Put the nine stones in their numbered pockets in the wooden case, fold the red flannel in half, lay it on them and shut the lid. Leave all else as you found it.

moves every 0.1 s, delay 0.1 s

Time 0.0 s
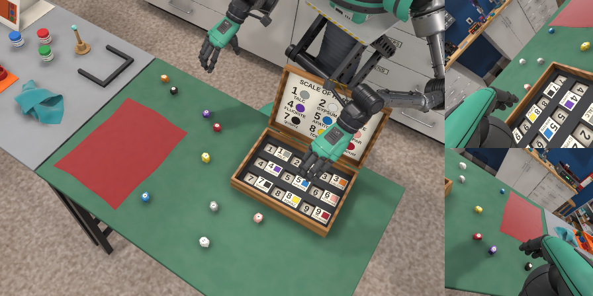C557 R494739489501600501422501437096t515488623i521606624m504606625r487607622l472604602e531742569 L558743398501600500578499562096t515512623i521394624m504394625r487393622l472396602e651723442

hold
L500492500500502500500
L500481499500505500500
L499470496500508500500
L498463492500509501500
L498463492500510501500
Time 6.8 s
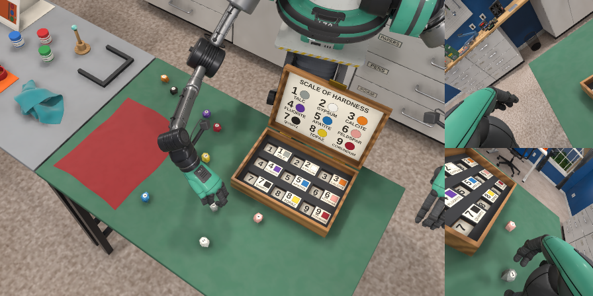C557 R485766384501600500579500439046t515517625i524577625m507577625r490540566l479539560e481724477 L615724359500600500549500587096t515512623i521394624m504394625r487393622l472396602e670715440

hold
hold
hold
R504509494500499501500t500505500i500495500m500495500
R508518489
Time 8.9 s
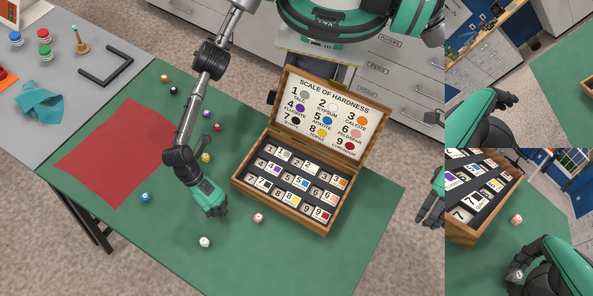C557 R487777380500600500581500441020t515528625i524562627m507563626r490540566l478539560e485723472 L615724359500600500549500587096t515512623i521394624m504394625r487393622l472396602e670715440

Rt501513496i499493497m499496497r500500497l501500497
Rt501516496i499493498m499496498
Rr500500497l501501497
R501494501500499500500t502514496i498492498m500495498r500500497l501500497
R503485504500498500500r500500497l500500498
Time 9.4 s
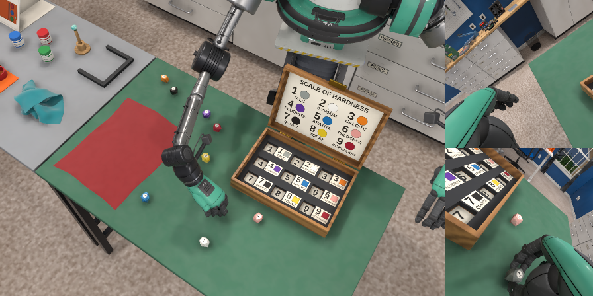C557 R487777380500600500581500441018t515530624i525562626m506563625r490540563l479540556e485723472 L615724359500600500549500587096t515512623i521394624m504394625r487393622l472396602e670715440

R507476509500495500500t502514496i498491497r500500497l500500498
R513470516500491500500i498490497m500494498r500500497l500500498
R520467523500487500500t502515496l500501498
R527468530501484500500r500501498l500501498
R531472536501483500500
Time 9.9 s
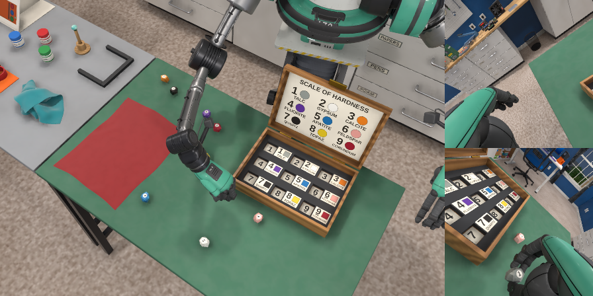C557 R494763387499600499588500453017t515530624i524562626m506562625r490540558l479540553e482725476 L615724359500600500549500587096t515512623i521394624m504394625r487393622l472396602e670715440

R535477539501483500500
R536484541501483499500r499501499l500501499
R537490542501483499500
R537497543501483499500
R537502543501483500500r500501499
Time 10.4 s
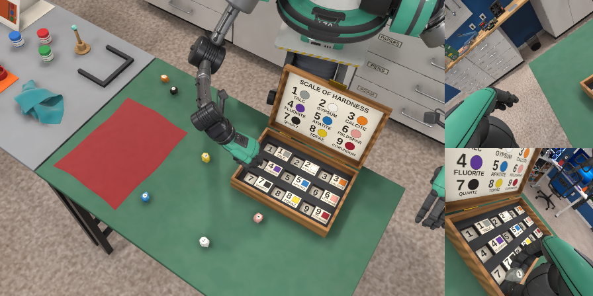C557 R511754407499600499598501481017t515530624i524562626m506562625r490542557l478541551e481730486 L615724359500600500549500587096t515512623i521394624m504394625r487393622l472396602e670715440

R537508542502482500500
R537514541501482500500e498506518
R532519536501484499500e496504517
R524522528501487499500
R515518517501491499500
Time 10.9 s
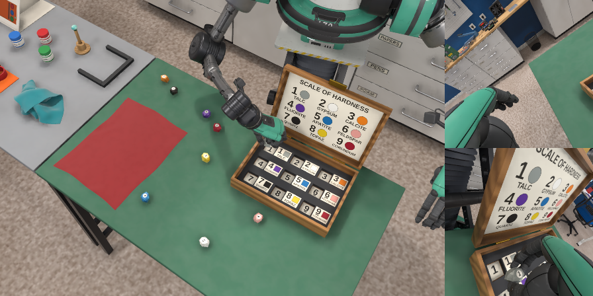C557 R529760426499600499600501510014t515532624i524560626m506561625r490542556l478542551e481734495 L615724359500600500549500587096t515512623i521394624m504394625r487393622l472396602e670715440

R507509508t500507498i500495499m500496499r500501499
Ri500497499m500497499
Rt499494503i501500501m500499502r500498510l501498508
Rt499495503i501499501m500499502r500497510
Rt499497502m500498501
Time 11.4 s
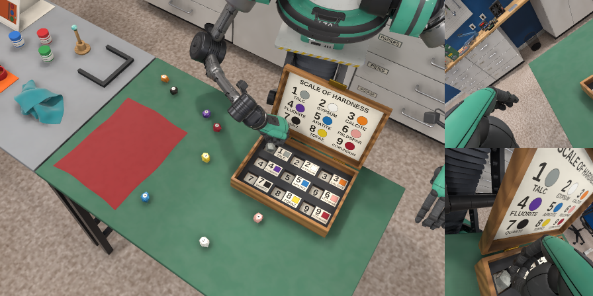C557 R531764429500600500599500515000t515540623i523553625m506555624r490541562l479540556e482736498 L615724359500600500549500587096t515512623i521394624m504394625r487393622l472396602e670715440

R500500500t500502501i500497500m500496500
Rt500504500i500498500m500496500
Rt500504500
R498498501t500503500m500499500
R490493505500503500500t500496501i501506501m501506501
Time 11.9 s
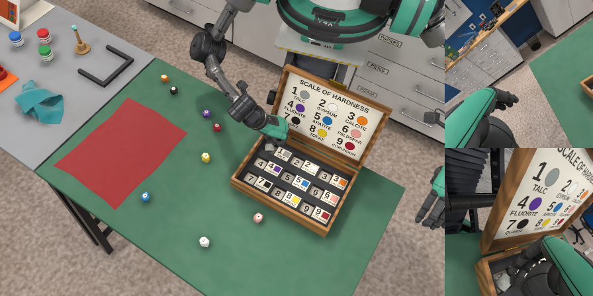C557 R531764429500600500599500515000t515541624i524551625m506551625r490540566l479539559e482736498 L615724359500600500549500587096t515512623i521394624m504394625r487393622l472396602e670715440

R480488510500507500500t500484501i501516502m500513500
R469490516500510500500t500477500i500520501m500523500
R461496521500513500500t500481499i499518499m500520500
R456502523500514500500i499512499
R455505523501514500500i499506499
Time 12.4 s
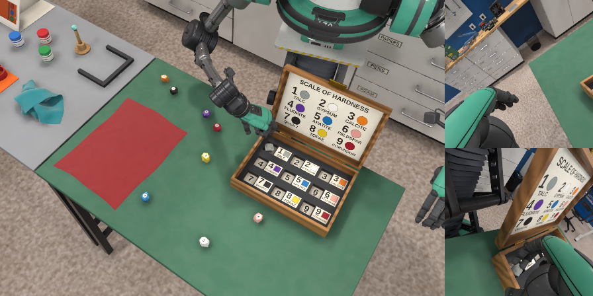C557 R518760436500600499600500500040t515519625i524573626m506575626r490540566l479539559e475733508 L615724359500600500549500587096t515512623i521394624m504394625r487393622l472396602e670715440

R456507522501514500500e489489543
R457509521500515500500
R457510521500515500500
R458510521501514500500
R463509519501512501500
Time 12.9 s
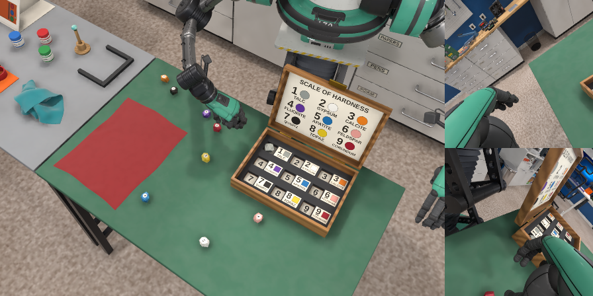C557 R495764448501600500597499474046t515516624i523577625m507577626r490540566l479539559e469727531 L615724359500600500549500587096t515512623i521394624m504394625r487393622l472396602e670715440

R471507515500509501500
R484503508500505501500
hold
R500500500
hold
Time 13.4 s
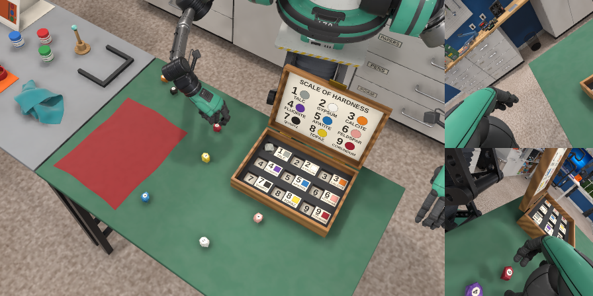C557 R486767453500600500593500464046t515516624i523577625m507577626r490540566l479539559e470724540 L615724359500600500549500587096t515512623i521394624m504394625r487393622l472396602e670715440

R500500500
R503505499t500506500i500495500m500495500
R508514496
R510521495t500501500i500499500m500499499
R508521496t500505499i500498500m500497499r500500499
R504517498t500501500i500499500m500499500r500500501
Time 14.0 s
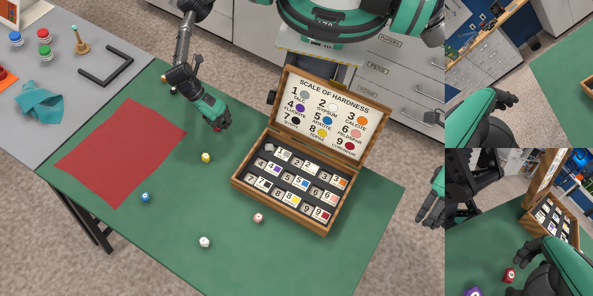C557 R488772452500600500593500464037t515521624i523573625m507573625r490540566l479539559e471725539 L615724359500600500549500587096t515512623i521394624m504394625r487393622l472396602e670715440

R501511500t500503500i500498500m500498500r500501500
R500505500t500499500m500500501r500500501
Rt500499500
R500500500
Rm500500499
hold
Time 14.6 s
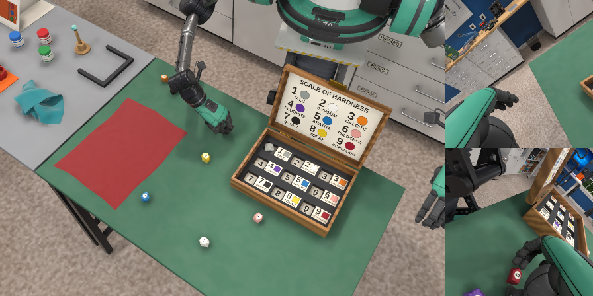C557 R489777451500600500593500464034t515522624i523571625m507572626r490540566l479539559e472727539 L615724359500600500549500587096t515512623i521394624m504394625r487393622l472396602e670715440

Rt500502500i500498500m500496500
Rt500504500i500495500
Rm500495500
Rt500504500i500495500m500494500
Rt500503500i500495500m500495500
Rt500503500i500495500m500495500
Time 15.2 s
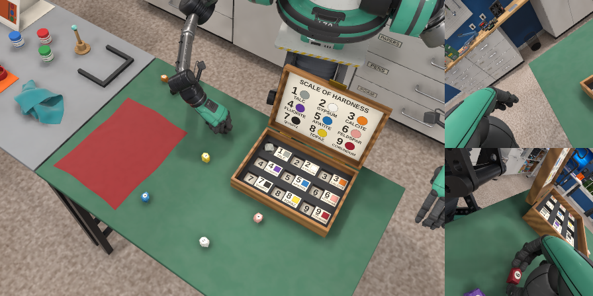C557 R489777451500600500593500464025t515526624i523566625m506566625r490540566l479539559e472727539 L615724359500600500549500587096t515512623i521394624m504394625r487393622l472396602e670715440

Rt500498500i500500499m500494500
Ri500501500m500497500
R500500500t500506499i500496499m500499499r500500499
Rt501513497i499494499m500498498r500500497l500500497
R501498500t500508499i499496499
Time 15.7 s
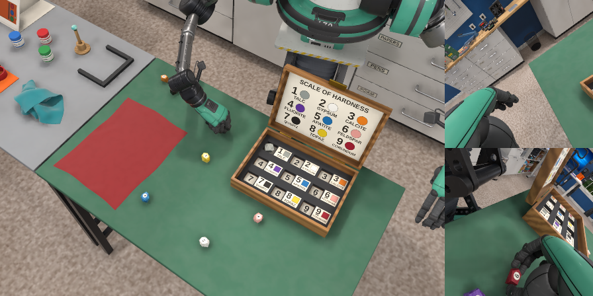C557 R489777451500600500593500464022t515525624i524564625m507560626r490540566l479539559e472727539 L615724359500600500549500587096t515512623i521394624m504394625r487393622l472396602e670715440

R503490497t501507499i499495499m499496498r500500497
R507482492t501508498i499494498r500500497l501501498
R515475484t501509498r500500497l501501498
R522472476500500499500t501510498i499493499m500496499r500500497l500501498
R529473468r500500497l500500498e502512463
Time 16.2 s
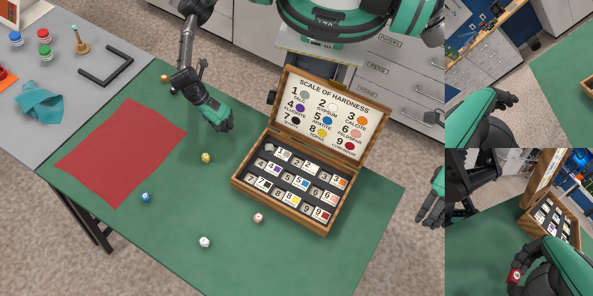C557 R492771448499600500593501464019t515527624i523563625m506560624r490540561l479540555e471727536 L615724359500600500549500587096t515512623i521394624m504394625r487393622l472396602e670715440

R534475463i499493498l500500498e506514455
R537479459r500501498l500501498e509514451
R538482458t501512497i499493497r500501498l500501498e512511449
R539487458t501514496i499492497m500496498
R540489457t501515496m500495498r499501499
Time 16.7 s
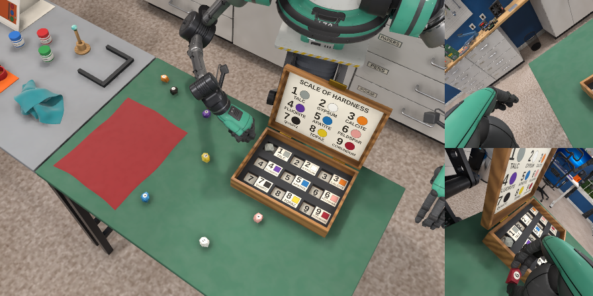C557 R509759429500600501593500464019t515527624i524563625m506559625r490541557l478541552e474733513 L615724359500600500549500587096t515512623i521394624m504394625r487393622l472396602e670715440

R540492457i499491498
R540494457r500502499
R539498457
R539500457
R540503456
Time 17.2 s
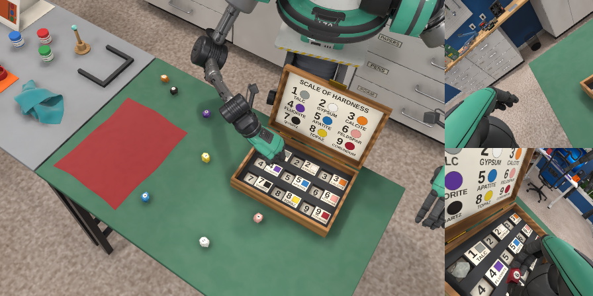C557 R528756407500600501593500464018t514528624i524563626m506559625r490543556l478542551e484733488 L615724359500600500549500587096t515512623i521394624m504394625r487393622l472396602e670715440

R540505456
R540509457e520480461
R538512459e517476463
R530515466e519480471
R522516475
